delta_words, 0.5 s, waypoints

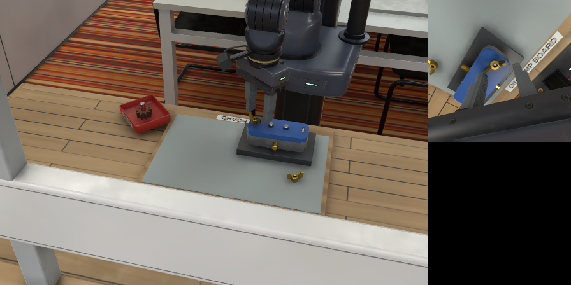R 97 611 877, 0 100 -1, -61 0 79, 44. Camera 1544, 0 62 78, 100 0 0

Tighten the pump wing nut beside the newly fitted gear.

R left 21 near 8 ccw 4
